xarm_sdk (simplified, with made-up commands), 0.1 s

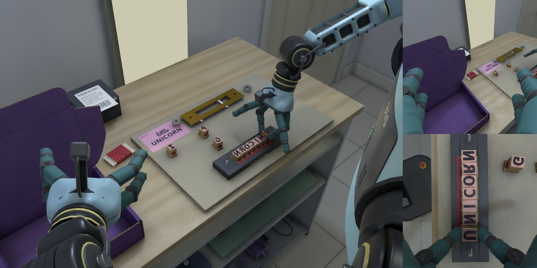R 340 -288 66, 14 33 -93, 92 -40 0, 112, tips 19 -89 118, 19 89 118, -19 16 131, -19 -16 131. L 466 165 319, 54 -77 -34, -83 -54 -12, 112, tips 19 66 131, 19 -66 131, -19 -66 131, -19 66 131. Base. Camera 172 415 720, 32 -65 -68, -89 -45 1
right.set_servo_cartesian([340.4, -288.1, 65.9, -179.8, -20.9, 66.6])
right.set_gripper_position(850)
right.move_thumb(18.6, -89.1, 117.9)
right.move_index(18.6, 88.9, 118.0)
right.move_middle(-18.6, 15.8, 130.7)
right.move_ring(-18.6, -16.4, 130.9)
left.set_servo_cartesian([465.9, 164.6, 319.0, -160.2, -68.8, -75.8])
left.set_gripper_position(850)
left.move_thumb(18.6, 66.1, 131.0)
left.move_index(18.6, -66.1, 131.0)
left.move_middle(-18.6, -66.1, 131.0)
left.move_ring(-18.6, 66.2, 131.0)
base.move(0.0, 0.0, 0.0)

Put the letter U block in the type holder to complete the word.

right.set_servo_cartesian([340.6, -287.5, 59.9, -179.8, -20.9, 66.6])
right.move_thumb(18.6, -88.5, 117.7)
right.move_index(18.6, 88.3, 118.0)
right.move_middle(-18.6, 2.7, 126.0)
right.move_ring(-18.6, -3.2, 126.1)
left.set_servo_cartesian([466.0, 164.6, 319.0, -160.2, -68.8, -75.8])
base.move(-0.2, -0.2, 0.0)
